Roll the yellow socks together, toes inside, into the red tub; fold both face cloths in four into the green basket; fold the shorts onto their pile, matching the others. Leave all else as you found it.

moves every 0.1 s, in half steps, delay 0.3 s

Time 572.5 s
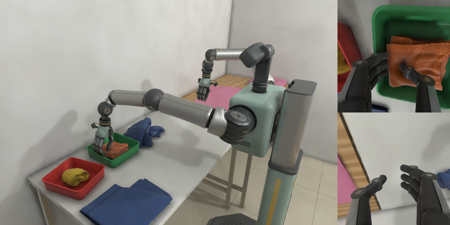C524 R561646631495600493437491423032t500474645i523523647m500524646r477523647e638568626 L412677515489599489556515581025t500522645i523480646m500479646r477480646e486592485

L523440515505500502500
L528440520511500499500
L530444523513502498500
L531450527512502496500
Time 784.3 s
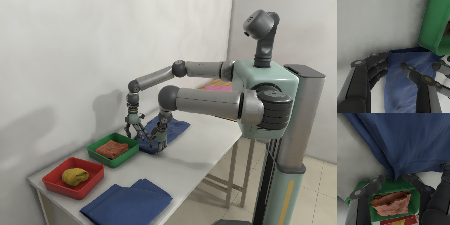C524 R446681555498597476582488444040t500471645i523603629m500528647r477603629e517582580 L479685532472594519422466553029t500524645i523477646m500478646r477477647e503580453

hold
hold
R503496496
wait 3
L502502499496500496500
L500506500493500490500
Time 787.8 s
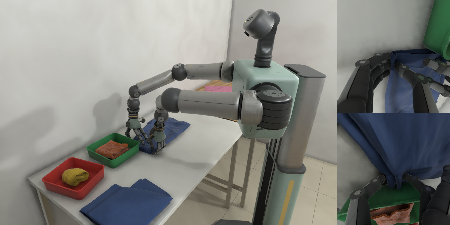C524 R446688554498597476582488444040t500471645i523603629m500528647r477603629e516585578 L478687532481597513420477555005t500510645i523484647m500487647r477485647e505582458

hold
Rt500505500m500495500
Rt500505500m500494500
Rt500505500
Rt500505500m500494500
Rt500505500m500493499
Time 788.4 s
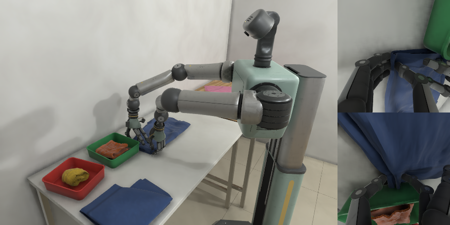C524 R446688554498597476582488444032t500475645i523603629m500525647r477603629e516586578 L478687532481597513420477555005t500510645i523484647m500487647r477485647e505582458

Rt500505500m500493499
Rt500505500m500493499
Rt500505500m500493499
Rt500505500m500493499
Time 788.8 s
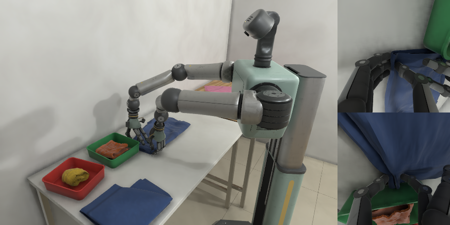C524 R446688554498597476582488444025t500480645i523603629m500522648r477603629e516586578 L478687532481597513420477555005t500510645i523484647m500487647r477485647e505582458

Rt500505500m500493499
Rt500505500m500493499
Rt500506500m500496500
Rt500506499m500498499
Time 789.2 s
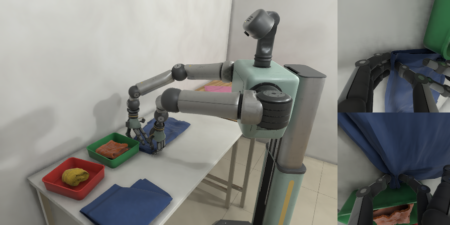C524 R446688554498597476582488444016t500485645i523603629m500518647r477603629e516586578 L478687532481597513420477555005t500510645i523484647m500487647r477485647e505582458

Rt500506500
Rt500506500
Rt500506500
Rt500506499m500498499
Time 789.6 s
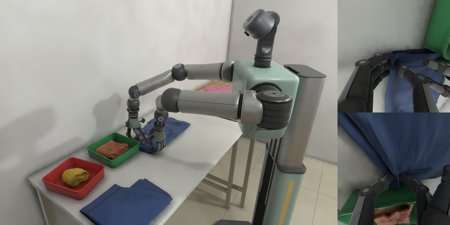C524 R446688554498597476582488444011t500489645i523603629m500518648r477603629e516586578 L478687532481597513420477555005t500510645i523485647m500487647r477485647e505582458

Rt500506497i500499501m500490497r500499501
Rt500514492i500496504m500475490r500495504
Rt500522486i500494505m500463480r500494505
Rt500523485i500494505m500462478r500494505
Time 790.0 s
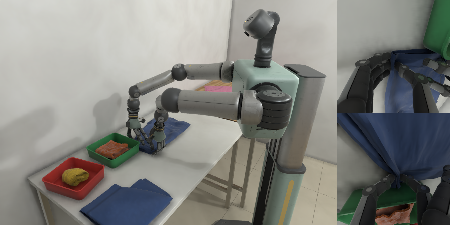C524 R446688554498597476582488444007t500494646i523603629m500519647r477603629e516586578 L478687532481597513420477555005t500510645i523485647m500487647r477485647e505582458

Rt500522486i500494505r500494505
Ri500494505m500463479r500494505
R503498496i500493505r500493505
Ri500494505r500493504
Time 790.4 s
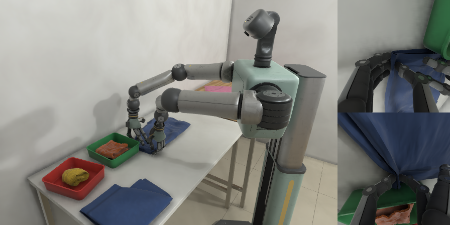C524 R446688554498597476582488444002t500496644i523597634m500516646r477597634e516586578 L478687532481597513420477555005t500510645i523485647m500487647r477485647e505582458

R504500498r500493504
Ri500496502r500493504
R504498496i500498501r500493504
Rr500493504
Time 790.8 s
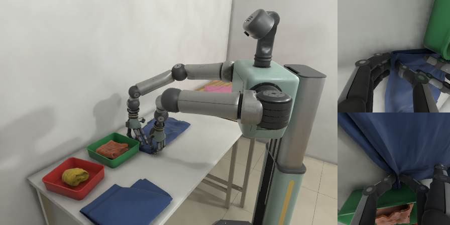C524 R446688554498597476582488444002t500496644i523591639m500516646r477590639e516586578 L478687532481597513420477555005t500510645i523485647m500487647r477485647e505582458

hold
R504500498r500496501
hold
Rr500498500
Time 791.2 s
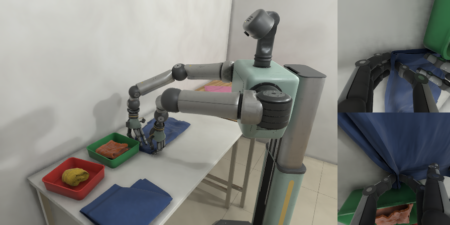C524 R446688554498597476582488444002t500496644i523584643m500516646r477581644e517586578 L478687532481597513420477555005t500510645i523485647m500487647r477485647e505582458

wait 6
R505492497 L503492496
R506482499 L505482497
R507470501498502501500 L506470499498498501500
R509460500 L508462498496498502500
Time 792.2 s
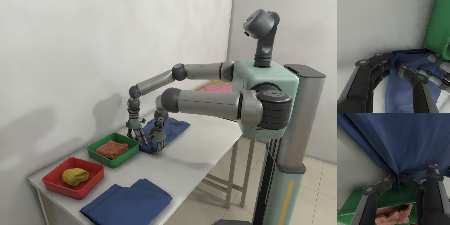C524 R446688554498597476582488444002t500496644i523584643m500516646r477577645e517586578 L478687532481597513420477555005t500510645i523485647m500487647r477485647e505582458

R511456499498500501500 L511458499
R511454499498500501500 L511456499496500502500
R511456499497500499500 L508456498
R509456500496500500500 L509458500496498502500
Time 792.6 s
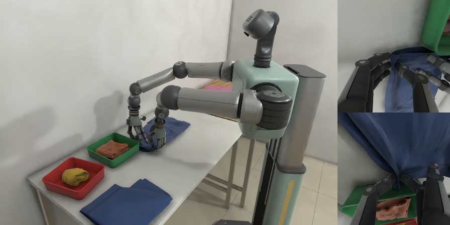C524 R448683554498597475582488444002t500496644i523584643m500516646r477577645e518582582 L479682532480597511419477555005t500510645i523485647m500488647r477485647e505579458

R506466499 L505468497
R506476499 L508478498
hold
L503494496
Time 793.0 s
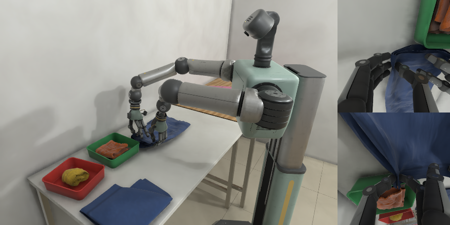C524 R449672555497596473582486444002t500496644i523584643m500516646r477577645e521577587 L481672533479597509419478555005t500510645i523485647m500488647r477485647e506572459

L501498497
hold
hold
hold
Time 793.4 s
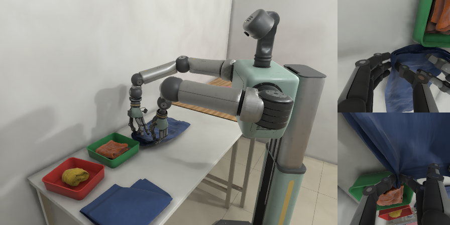C524 R450671555497596473582486444002t500496644i523584643m500516646r477577645e522576588 L481670533479597508419478555005t500510645i523485647m500488647r477485647e506572459

hold
R504494498 L503496496
R503492496 L503492496501502502500
R503486496498502501500 L504486494
R506482495 L504482491499502503500
R508476494498504501500 L505478488
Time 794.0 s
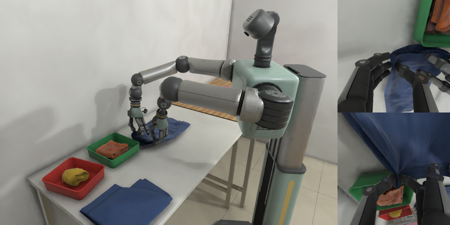C524 R450671555498596473582486444002t500496644i523584643m500516646r477577645e522576588 L481670533479597508419478555005t500510645i523485647m500488647r477485647e506571459

R507472492496504502500 L505474488498502501500
R509466491496504502500 L504468487498504501500
R511462490496506502500e511482512 L505462484497504504500
R511456490495506503500 L508458480497504504500
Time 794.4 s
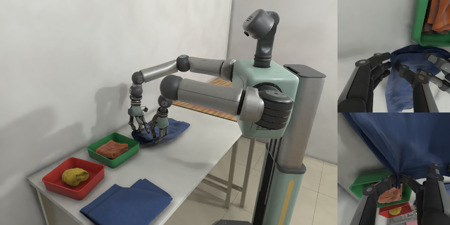C524 R450667554497596471581486443002t500496644i523584643m500516646r477577645e523575590 L482667532477597508421477556005t500510645i523485647m500488647r477485647e505569457

R512450489495506503500 L507454478497504504500
R513448487495508503500 L507448478497506504500
R514444484493510504500 L508444476496506504500e505450484
R516440483493510504500 L507440474496506506500e512434485
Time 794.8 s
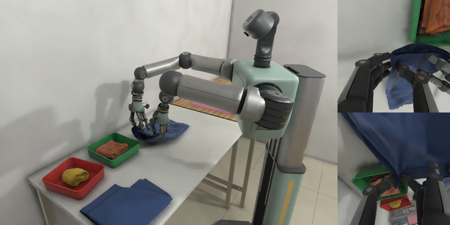C524 R452659552494595468579485440002t500496644i523584643m500516646r477577645e527571594 L482659529476597507423476559004t500510645i523485647m500488647r477485647e505564454

R516436483493510504500 L509440473496508506500e517430485
R516434483494510505500 L508438471496508504500e520432486
R515438481494510505500 L507438470496506504500e518442482
R515438481493510504500 L507438470494508505500e518448482
